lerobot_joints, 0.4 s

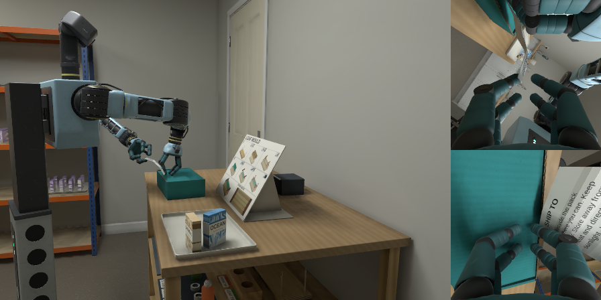R joints 83 8 -99 71 100 -81 -102, 451 23 95, -23 6 -97, -93 28 23, 13, tips 18 -14 131, 19 15 131, -19 15 131, -19 -13 130. L joints 89 62 -125 123 5 30 -95, 335 23 184, -7 -97 -22, 52 -22 83, 14, tips 18 15 131, 19 -15 131, -19 -15 131, -19 15 131. Torso joints 780. Base. Camera -249 -1319 414, 60 79 -14, 79 -61 1
{"right_j1.pos": 83.5, "right_j2.pos": 8.0, "right_j3.pos": -99.2, "right_j4.pos": 71.3, "right_j5.pos": 100.4, "right_j6.pos": -81.0, "right_j7.pos": -101.9, "right_grip.pos": 11, "right_thumb_x.pos": 18.4, "right_thumb_y.pos": -14.0, "right_thumb_z.pos": 130.5, "right_index_x.pos": 18.6, "right_index_y.pos": 14.9, "right_index_z.pos": 131.1, "right_middle_x.pos": -18.6, "right_middle_y.pos": 15.0, "right_middle_z.pos": 131.4, "right_ring_x.pos": -18.6, "right_ring_y.pos": -13.4, "right_ring_z.pos": 130.4, "left_j1.pos": 89.1, "left_j2.pos": 61.6, "left_j3.pos": -124.7, "left_j4.pos": 122.7, "left_j5.pos": 5.3, "left_j6.pos": 29.9, "left_j7.pos": -94.7, "left_grip.pos": 12, "left_thumb_x.pos": 18.4, "left_thumb_y.pos": 15.2, "left_thumb_z.pos": 131.0, "left_index_x.pos": 18.6, "left_index_y.pos": -14.9, "left_index_z.pos": 131.0, "left_middle_x.pos": -18.6, "left_middle_y.pos": -14.7, "left_middle_z.pos": 131.2, "left_ring_x.pos": -18.6, "left_ring_y.pos": 14.8, "left_ring_z.pos": 131.1, "t1.pos": 780.1, "forward.pos": 0.0, "left.pos": 0.0, "turn_left.pos": 0.0}

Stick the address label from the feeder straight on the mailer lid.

{"right_j1.pos": 85.1, "right_j2.pos": 9.8, "right_j3.pos": -98.1, "right_j4.pos": 74.1, "right_j5.pos": 101.4, "right_j6.pos": -82.5, "right_j7.pos": -100.8, "right_grip.pos": 19, "right_thumb_x.pos": 18.4, "right_thumb_y.pos": -21.3, "right_thumb_z.pos": 131.6, "right_index_x.pos": 18.6, "right_index_y.pos": 18.5, "right_index_z.pos": 131.1, "right_middle_x.pos": -18.6, "right_middle_y.pos": 18.7, "right_middle_z.pos": 131.4, "right_ring_x.pos": -18.6, "right_ring_y.pos": -22.2, "right_ring_z.pos": 131.5, "left_j1.pos": 90.2, "left_j2.pos": 62.5, "left_j3.pos": -125.3, "left_j4.pos": 122.7, "left_j5.pos": 4.7, "left_j6.pos": 30.9, "left_j7.pos": -93.9, "left_grip.pos": 18, "left_thumb_x.pos": 18.4, "left_thumb_y.pos": 18.4, "left_thumb_z.pos": 131.1, "left_index_x.pos": 18.6, "left_index_y.pos": -19.6, "left_index_z.pos": 130.8, "left_middle_x.pos": -18.6, "left_middle_y.pos": -18.3, "left_middle_z.pos": 131.2, "left_ring_x.pos": -18.6, "left_ring_y.pos": 18.4, "left_ring_z.pos": 131.1, "t1.pos": 780.1, "forward.pos": 0.0, "left.pos": -0.1, "turn_left.pos": 0.0}
